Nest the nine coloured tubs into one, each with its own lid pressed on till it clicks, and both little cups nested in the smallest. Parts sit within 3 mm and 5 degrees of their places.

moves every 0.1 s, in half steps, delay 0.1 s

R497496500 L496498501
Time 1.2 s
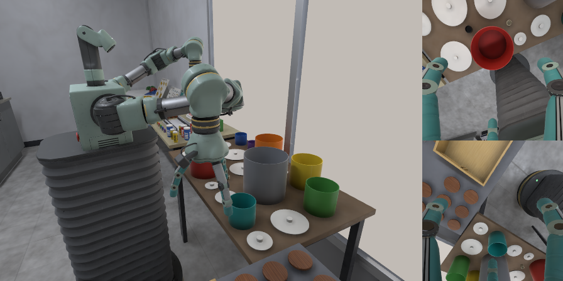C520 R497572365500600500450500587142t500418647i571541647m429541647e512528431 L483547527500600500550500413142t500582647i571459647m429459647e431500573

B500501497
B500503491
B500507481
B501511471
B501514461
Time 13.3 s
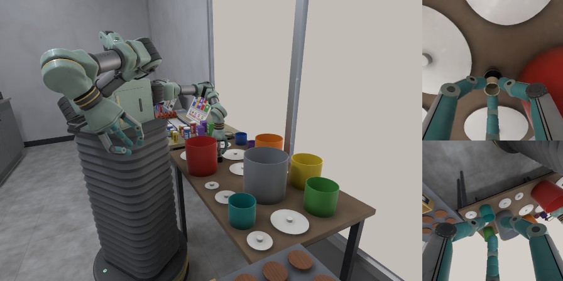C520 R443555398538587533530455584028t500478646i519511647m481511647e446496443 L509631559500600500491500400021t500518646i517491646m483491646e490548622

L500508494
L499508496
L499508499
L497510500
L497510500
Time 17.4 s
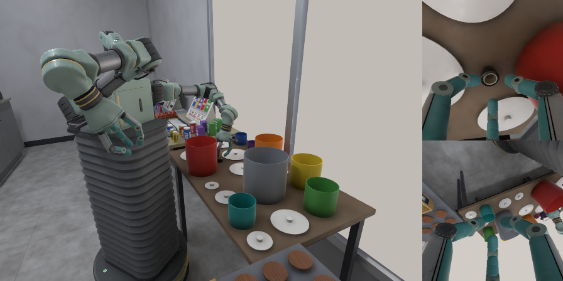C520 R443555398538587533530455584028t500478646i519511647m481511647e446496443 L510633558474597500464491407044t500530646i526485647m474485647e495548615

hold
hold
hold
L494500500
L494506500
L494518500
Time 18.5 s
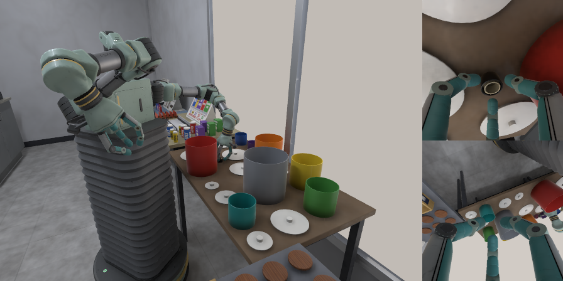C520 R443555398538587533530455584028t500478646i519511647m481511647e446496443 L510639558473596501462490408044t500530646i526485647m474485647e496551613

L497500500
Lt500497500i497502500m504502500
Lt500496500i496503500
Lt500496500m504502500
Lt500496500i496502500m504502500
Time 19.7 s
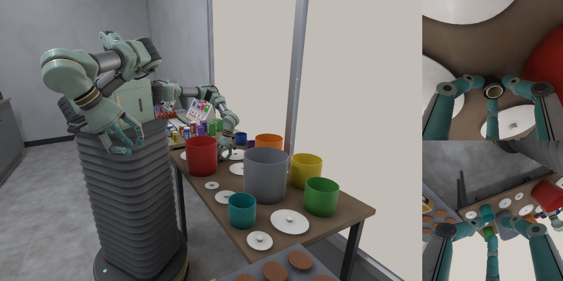C520 R443555398538587533530455584028t500478646i519511647m481511647e446496443 L510640558473596501462490408032t500525647i520489646m479488646e496552613

L497484500i494503498
L497470500
L497458500
L497454500
L497452500
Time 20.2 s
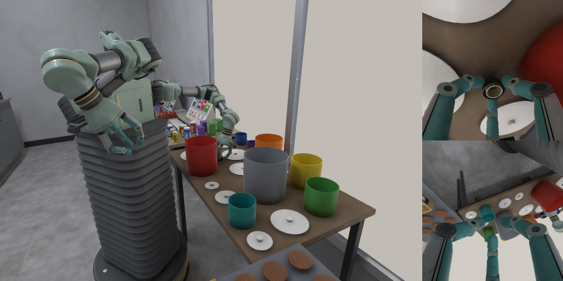C520 R443555398538587533530455584028t500478646i519511647m481511647e446496443 L510636558473596501462490408032t500524647i520488647m479488646e495549615

L499452499
L499450499
L499452499501500501500
L497452500
L497452500
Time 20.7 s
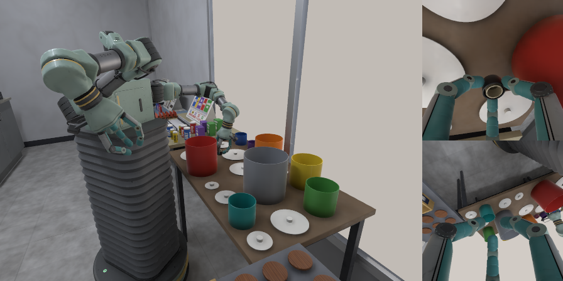C520 R443555398538587533530455584028t500478646i519511647m481511647e446496443 L510627558473596501462490408032t500524647i520488647m479488646e495546616

L497452500
L497452500
L496452498
L497452497
L499452499500498500500
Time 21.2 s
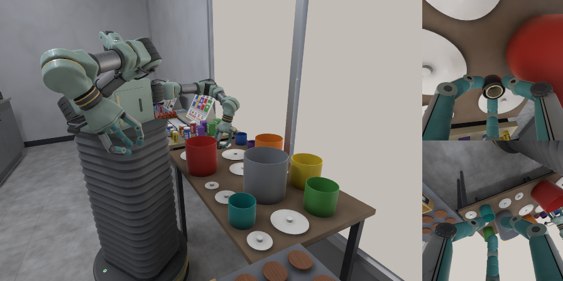C520 R443555398538587533530455584028t500478646i519511647m481511647e446496443 L510618558472596501462490408032t500524647i520488647m479488646e494543618

L499454499500496500500
L499458501500488500500
L501460501500478500500
L507460505500468500500
L514456509500460500500
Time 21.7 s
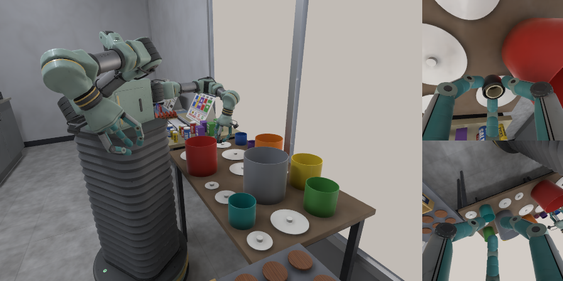C520 R443555398538587533530455584028t500478646i519511647m481511647e446496443 L510608558472596499470490405032t500524647i520488647m479488646e492540620

L522456512500456500500i494504497m505504498
L529460514500452500500
L536468515500452500500
L542476519500452500500
L546484520500452500500
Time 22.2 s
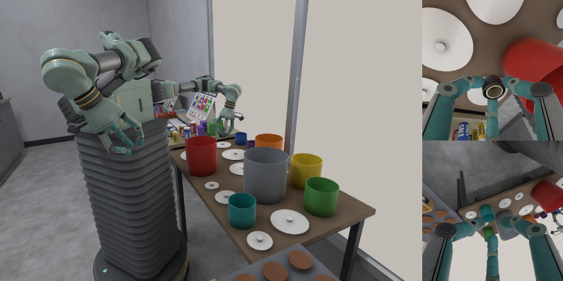C520 R443555398538587533530455584028t500478646i519511647m481511647e446496443 L516601561474596490502490401032t500525647i520489646m479488646e489539623

L546488520500450500500e497494503
L546490520501450499500
L546492520501452499500
L546492520501452499500
L546492520500452500500
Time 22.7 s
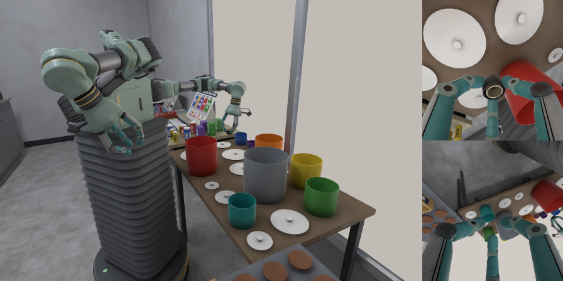C520 R443555398538587533530455584028t500478646i519511647m481511647e446495443 L527599565479596482537490408032t500525647i520489646m479488646e488539624

L546492520500452500500
L546492520500452500500
L546492520500452497500
L546490520500452497500
L546490520501452499500
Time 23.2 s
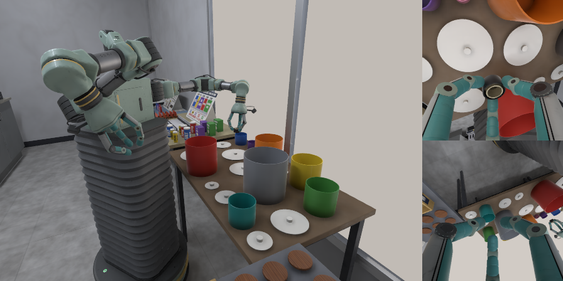C520 R443555398538587533530455584028t500478646i519511647m481511647e446495443 L538598569487596475567490426032t500525647i520489646m479488646e487539625

L546492520500452500500
L546492520500450500500
L546492520500450500500
L546492520501452499500
L545492519501452499500
